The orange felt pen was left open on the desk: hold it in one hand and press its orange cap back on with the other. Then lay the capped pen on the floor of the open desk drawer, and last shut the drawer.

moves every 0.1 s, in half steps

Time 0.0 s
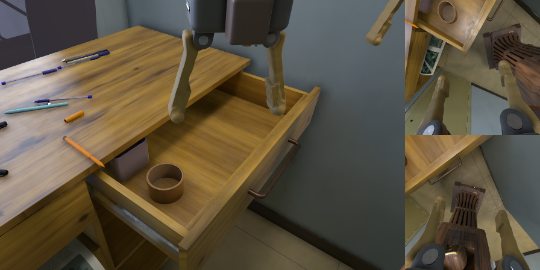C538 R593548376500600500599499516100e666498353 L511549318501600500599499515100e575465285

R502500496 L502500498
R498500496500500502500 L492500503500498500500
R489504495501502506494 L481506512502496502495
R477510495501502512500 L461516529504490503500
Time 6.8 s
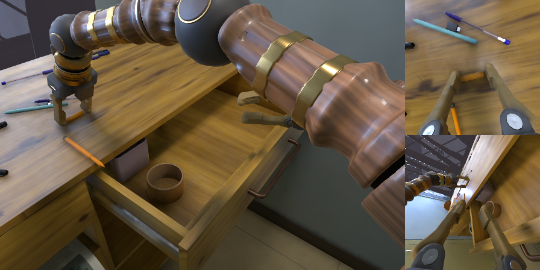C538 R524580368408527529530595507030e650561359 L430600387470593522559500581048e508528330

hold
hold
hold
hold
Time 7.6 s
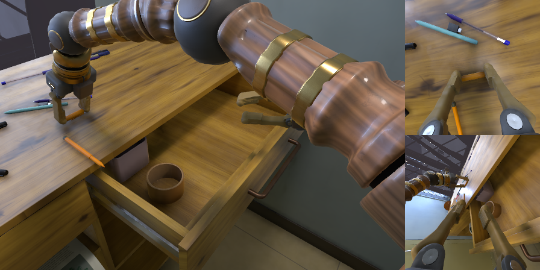C538 R524580368408528529531595507030e650561359 L430598387470593522559500581046e508527330

L529442486499496492500
L556446481496494484500
L584462476493492475500
L610476473490490469500
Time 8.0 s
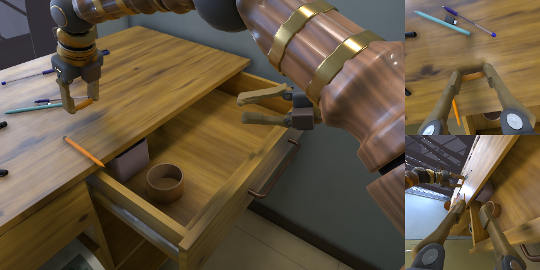C538 R524580368408527529530595507030e650561359 L440590385479596519555496583046e512518331

L623486471488488463500
L629490470487488461500e543488519
L632492472487488461500
L632492472487488461500
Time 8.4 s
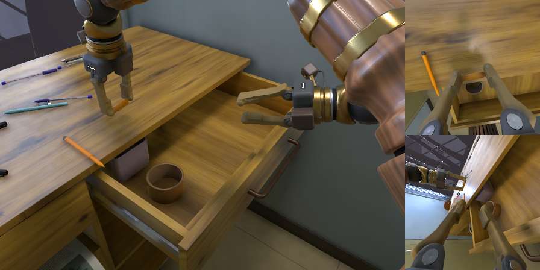C538 R524580368408527529530595507030e650561359 L462588381499599511548490587046e522508332

L632492472487488459500
L631492470489488459500
L631490470489488459500
L632490472487488459500e527500511
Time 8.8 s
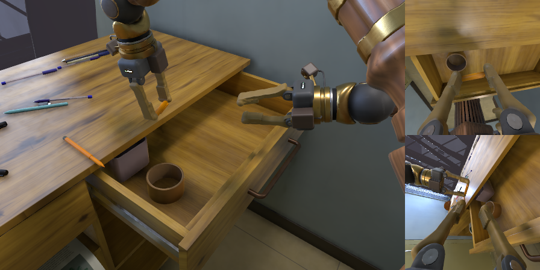C538 R524580368408527529530595507030e650561359 L485587376522597506538486591046e530501332

L630490472487488459500e527504511
L626492473487488461500e525506511
L616492474490488463500e519506508
L592492481492492471500
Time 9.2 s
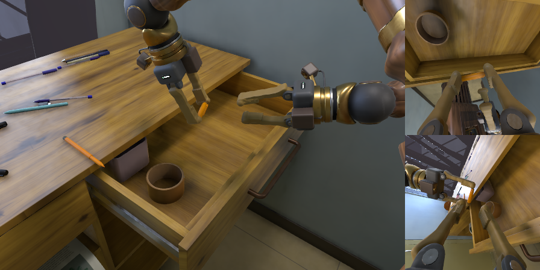C538 R524580368408527529530595507030e650561359 L506585372543590502528485595046e536497331

L565494486493494479500
L535496492
L517498494
hold
